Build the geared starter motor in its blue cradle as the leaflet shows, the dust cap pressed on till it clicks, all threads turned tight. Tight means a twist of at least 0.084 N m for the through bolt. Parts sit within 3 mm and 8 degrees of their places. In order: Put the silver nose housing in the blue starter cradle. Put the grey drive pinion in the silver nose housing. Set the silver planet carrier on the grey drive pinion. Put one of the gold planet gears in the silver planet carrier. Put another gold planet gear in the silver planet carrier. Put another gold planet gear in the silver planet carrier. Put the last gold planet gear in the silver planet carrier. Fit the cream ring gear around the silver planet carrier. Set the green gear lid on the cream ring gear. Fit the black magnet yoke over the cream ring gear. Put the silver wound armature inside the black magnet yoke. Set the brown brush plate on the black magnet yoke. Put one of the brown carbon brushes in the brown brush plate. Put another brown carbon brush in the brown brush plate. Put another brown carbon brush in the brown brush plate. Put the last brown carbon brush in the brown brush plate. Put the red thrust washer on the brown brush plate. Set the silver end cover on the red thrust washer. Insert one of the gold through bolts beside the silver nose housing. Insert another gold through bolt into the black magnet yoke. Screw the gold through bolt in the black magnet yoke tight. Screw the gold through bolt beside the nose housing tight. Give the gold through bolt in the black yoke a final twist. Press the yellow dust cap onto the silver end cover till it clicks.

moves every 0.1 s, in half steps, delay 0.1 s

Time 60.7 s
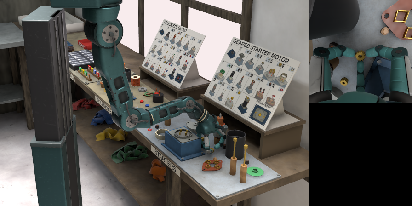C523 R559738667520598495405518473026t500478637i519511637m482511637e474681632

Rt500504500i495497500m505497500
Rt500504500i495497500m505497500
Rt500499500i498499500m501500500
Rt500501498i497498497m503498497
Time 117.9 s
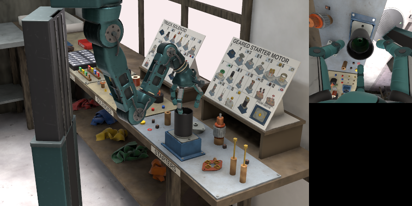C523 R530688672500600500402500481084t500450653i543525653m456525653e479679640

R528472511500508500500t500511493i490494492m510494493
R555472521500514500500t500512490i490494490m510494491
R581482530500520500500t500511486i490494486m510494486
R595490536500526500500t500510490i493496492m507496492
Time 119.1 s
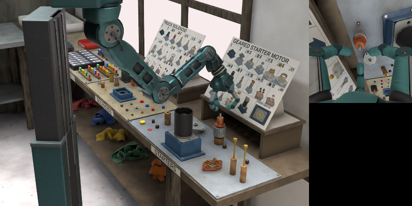C523 R569700686499600500404499527039t500471636i523513635m476514636e502664654

R498510500t500504499i498499499m504498499
Rt500497502i507504504m495503503
hold
R500502500
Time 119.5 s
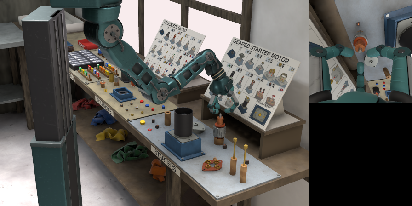C523 R569702686500600500404500528036t500473636i522513635m478513635e501665654

R502512496
R502524494
R500534494
R500538498500498498500
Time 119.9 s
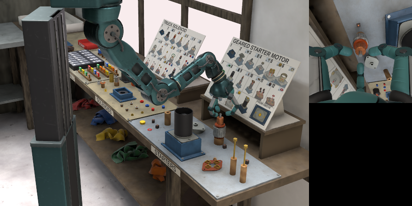C523 R569706685500600500404500528041t500471636i525514637m475514636e501665653

R500532500
R500522500
hold
hold
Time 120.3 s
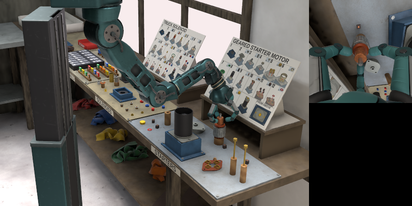C523 R569712685501600500404501527041t500471636i525514637m475514636e499667652

R500500500
hold
Rt500504500i497499500m502499500
Rt500506500i496497500m504498500
hold
Rt500504500i496497500m504498500
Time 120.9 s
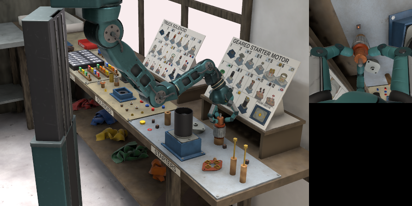C523 R569712685501600500404501527036t500474636i523513637m477513636e499667652

Ri496497500m504498500
Rt500503500i496497500m504498500
Rt500503500i496497500m504498500
Rt500504500i499500500m501499500
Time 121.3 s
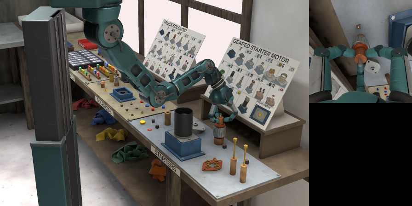C523 R569712685501600500404501527027t500478637i518511637m481511636e499667652

Rt500502498i494497496m505497497
Rt500510492i485491488m515491489
Rt500516487i477487479m523487480
Rt500517487i476486478m524486479
hold
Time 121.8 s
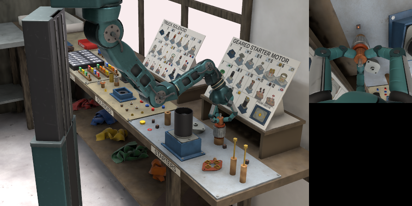C523 R569713685501600500404501527022t500481636i517510636m483510636e499667652

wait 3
R500496500
hold
hold
R500492500
R500490500
R500486500
R500480500
R500474500
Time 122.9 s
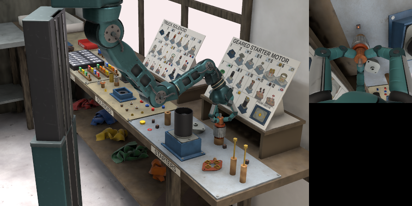C523 R569712685500600500404500527022t500481636i516510636m483510636e499667652

R500470498
R498454498
R498442500
R500438500
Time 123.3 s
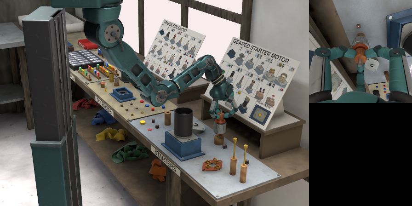C523 R569706685500600500404500527022t500481636i516510636m483510636e500666653

R498438498500498500500
R498424494500492500500
R500408486500486500500
R501398472500480500500
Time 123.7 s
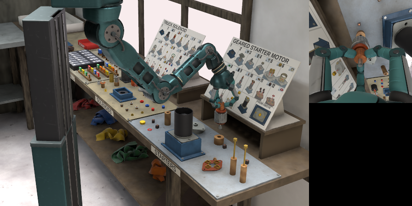C523 R569693685501600500403501525022t500481636i516510636m483510636e503664654

R499398460500478500500
R501402448500478500500
R501412444500480500500m524486477
R501434452500486500500
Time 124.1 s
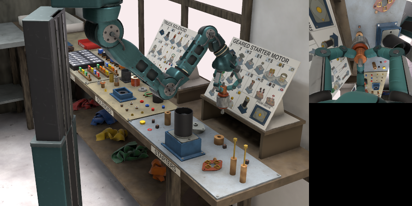C523 R570672677501600500400501509022t500481636i516510636m483510636e510659653

R501454468500490500500
R498474484
hold
hold
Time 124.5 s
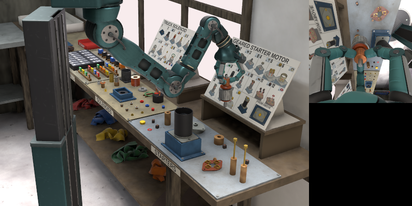C523 R570663669501600500400501501022t500481636i516510636m483510636e514656651

hold
hold
hold
hold
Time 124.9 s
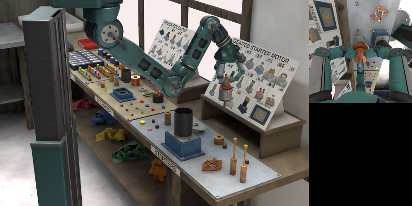C523 R570663670501600500400501501022t500481636i516510636m483510636e514656651

R496494498
hold
hold
hold
B496500500
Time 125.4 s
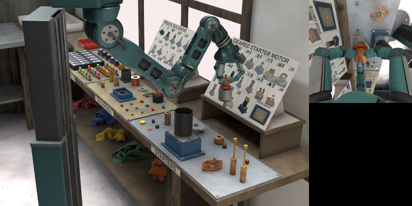C523 R570663669501600500400501501022t500481636i516510636m483510636e514656651

B485500500
B470500500
B457500500
B449500500
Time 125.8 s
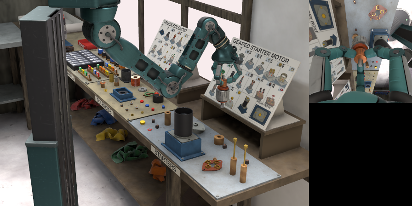C523 R566664670500600500400500501022t500481636i516509636m483510636e508656651

B445500500
B447500501
B455500501
B468500500
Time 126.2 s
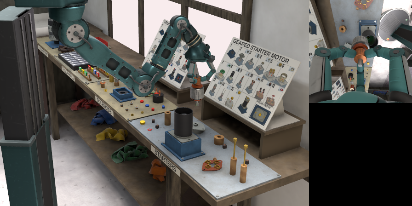C523 R539662671501600500400501501022t500481636i516510636m483510636e485656652

B482500500
Rt500516488m524487476
hold
hold
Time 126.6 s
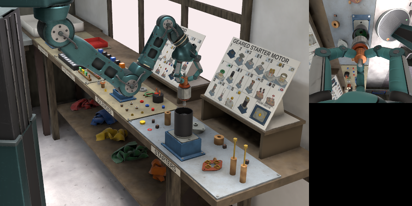C523 R530662672501600500400501501022t500481636i516510636m483510636e475656653

hold
hold
hold
hold
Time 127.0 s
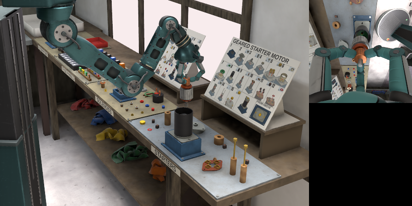C523 R532663672501600500400501501022t500481636i516510636m483510636e475656653

hold
hold
hold
R492504498500500502500
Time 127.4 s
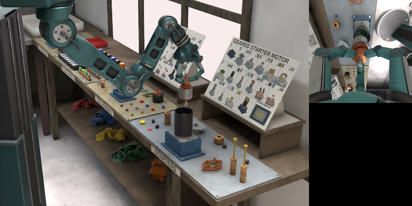C523 R531663672501600500400501501022t500481636i516510636m483510636e475656653

R488518496500502502500
R490536496500502502500
R496546498
R498552500
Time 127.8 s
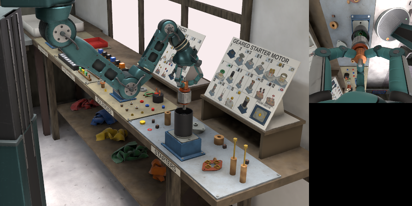C523 R530668672500600500400499502022t500481636i516509636m483510636e473659652

R498548500
R498540500
R498530500
R498520500
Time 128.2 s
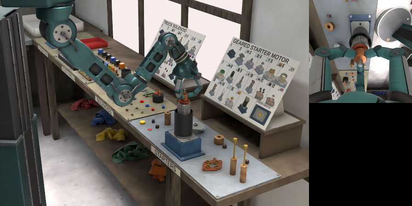C523 R530680672499600500400499502022t500481636i516509636m483510636e467665649

R498514498
R498514498
R498516498
R498518500
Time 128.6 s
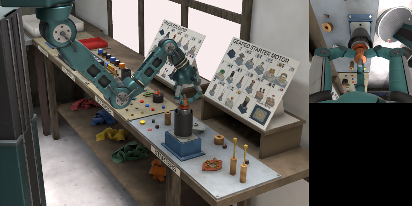C523 R530686672499600500400499502022t500481636i516509636m483510636e465667648

R498516500
R498512500
R498510498
R498512498
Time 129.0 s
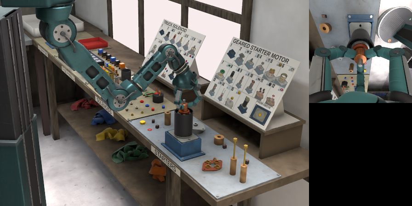C523 R530691672499600500400499502022t500481636i516510636m483510636e463668647

R498512498
R498504500
hold
hold
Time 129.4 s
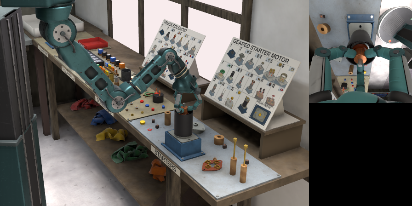C523 R530694672499600500400499502022t500481636i516510636m483510636e462669646

Rt500516489i476487477m525487475
R498500498t500512492i480489484m520489482
R498498498t500504498i492496496m508496495
Rt500499500i500500501m500500501
R500496500t500499500i501501500m499501500
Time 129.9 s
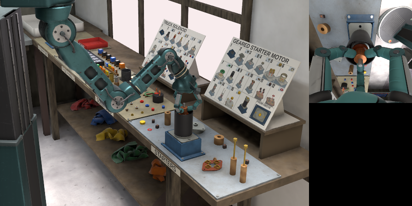C523 R530694672499600500400499502023t500480636i517510637m483510636e461669646

R500494500t500498499i502501499m498501499
R498482500t500498499i502501499m498501499
R502466498500502500500t500495499i505503499m496503499
R518456494502512498500t500489501i509505500m491505500
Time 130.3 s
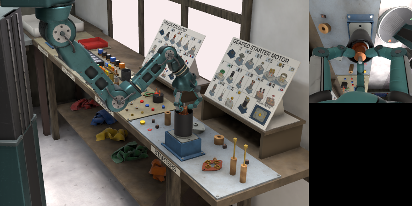C523 R530691672500600500400500502028t500477636i519511637m480511636e462669646

R536458491504522496500t500488506i513507507m488507508
R550482487506530496500t500485515i514508514m485509516
R558508484506534496500t500484514i516509514m488507512
R557520481506536494500t500484509i514508509m486508508
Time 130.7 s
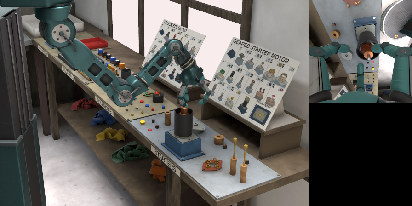C523 R539685669502600504402502520063t500461647i534520647m465520648e469664648

R551524479506536494500
R545524475506534494500i505503501
R539524471506534494500
R535522467508534496500t500499500
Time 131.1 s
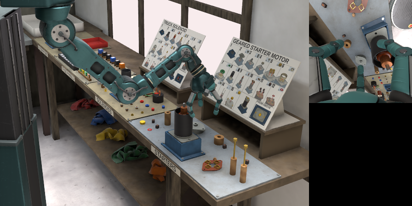C523 R550690664507599507411503545088t500448652i545526653m454526652e473661647

R529522465508534496500
R523524459508536496500
R519524456510534496500
R515524454510534496500
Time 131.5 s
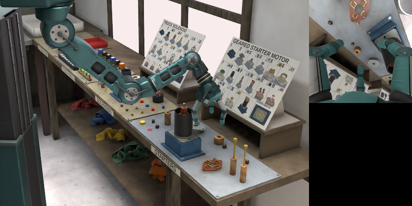C523 R556696656512599511426501568089t500447653i546527653m454527653e476660643

R511526456510534498500
R509534460510534498500
R509540462510534498500
R507550468510534500500
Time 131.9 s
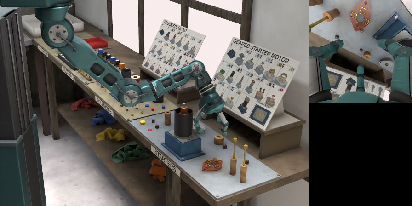C523 R559702647517597515446496584089t500447653i546527653m454527653e477660639

R505554474510534500500
R504560482512532500500
R502564488512530500500
R502554494508524498500
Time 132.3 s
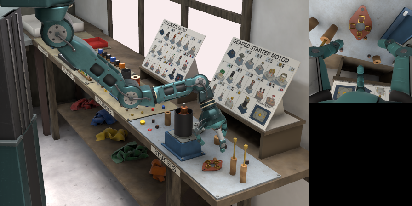C523 R560715642521596519469488594089t500447653i546527653m454527653e477660636

R500540496506516498500
R500522498502508500500
hold
R500498502500500500500
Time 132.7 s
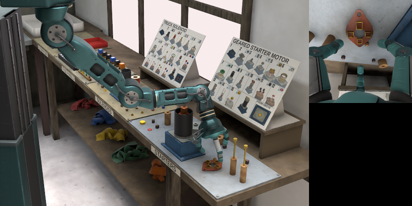C523 R560723641524595520479485597089t500447653i546527653m454527653e478660635

hold
R500502500
R500514496
R500524494
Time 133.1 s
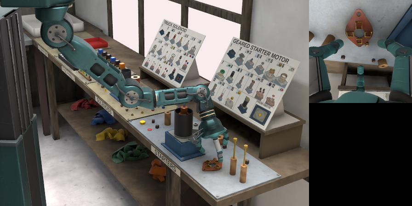C523 R560723641524595520479485597089t500447653i546527653m454527653e478659635

R500534496
R500538498
R500532500
R500520500
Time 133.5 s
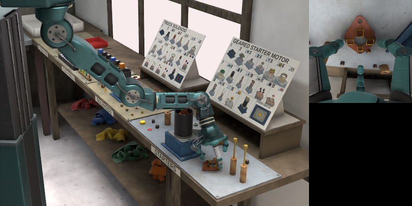C523 R560731641523595520479485597089t500447653i546527653m454527653e479658635

R500510500
hold
hold
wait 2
R502500500
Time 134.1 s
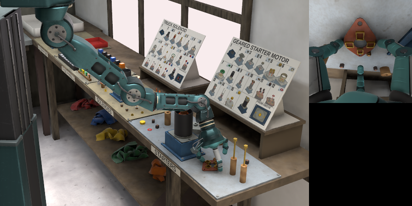C523 R560732641524595520479485597089t500447653i546527653m454527653e480657635

hold
R502500500
hold
hold
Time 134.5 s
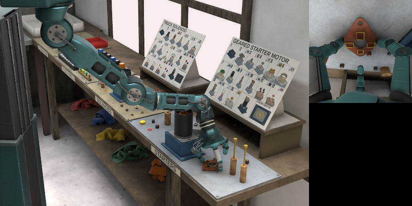C523 R560733641524595520479485597089t500447653i546527653m454527653e481657635

hold
Rt500506500i489494500
hold
Rt500505500i489494500
Rt500507500i489493499
Rt500509499i488493498
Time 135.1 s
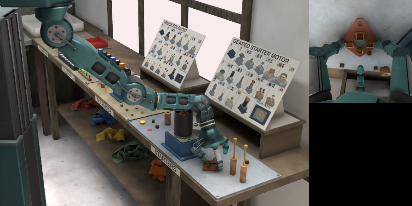C523 R560732641524595520479485597082t500451653i539523653m454527653e481657635

Rt500510499i487493497
Rt500512498
Rt500513498
Rt500514497
hold
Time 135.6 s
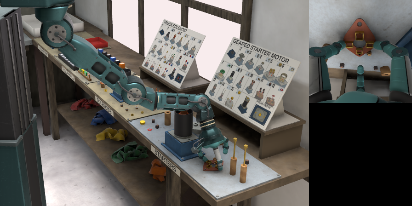C523 R561732641524595520479485597079t500453653i537522653m454527653e481657635

hold
R500484500
R498462502500496500500
R500432502498486500500
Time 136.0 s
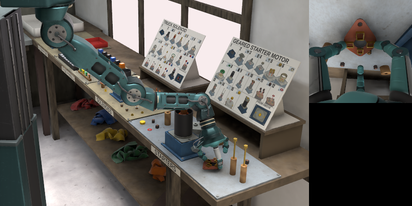C523 R561730641523595520479485597079t500454652i539522653m454527653e480657635

R500412500496476502500
R502404498496470502500
R500410500496466504500
R500414502496464504500
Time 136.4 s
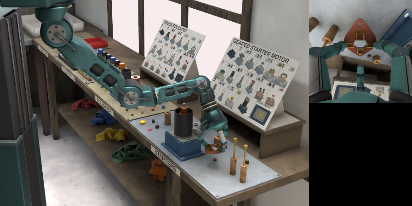C523 R560711641518596522461487591079t500455652i539522653m454527653e478660634

R498420504496464502500
R496424506498466502500
R492428508498466502500
R488430512498464502500
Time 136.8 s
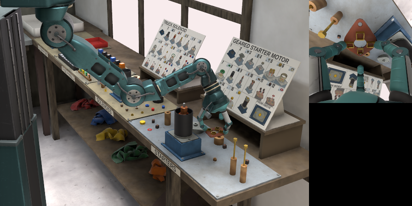C523 R560693642511597523439488578079t500455652i539522653m454527653e480658634

R484434518500464502500
R479440525500464502500
R473448531500466502500
R465456539502466502500
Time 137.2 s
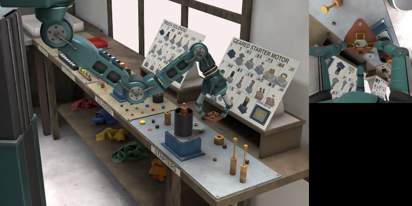C523 R555680646503597524420488559079t500455652i539522653m454527653e483655634

R459466545502464502500
R455478551502464502500
R453488555504466502500
R448496559506466502500
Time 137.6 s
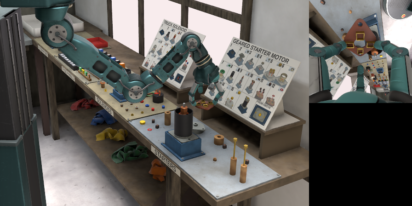C523 R546673657496597525407487535079t500455652i539522653m454527653e482655637

R444502561506466502500
R440506562504466502500
R442512563504468502500
R457520549506476502500
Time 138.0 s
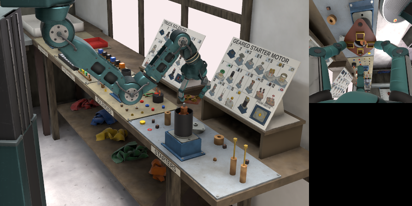C523 R533674670488596526402485509079t500455652i539522653m454527653e477659642

R471524531504486500500
R488514514502492500500
R498504502
hold
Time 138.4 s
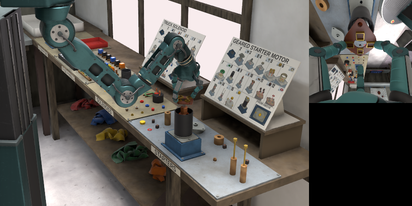C523 R528677676485595527401485499079t500455652i539522653m454527653e472663644

hold
R500506498500502502500
R502514494500502504500
R502524494
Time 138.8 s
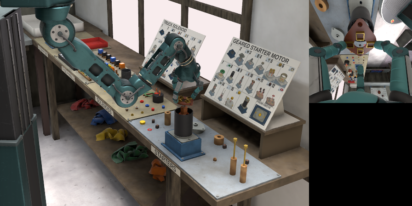C523 R528678676484595527401484500079t500455652i539522653m454527653e472663643

R500532498500500502500
R500528500
R500518500
R500516500
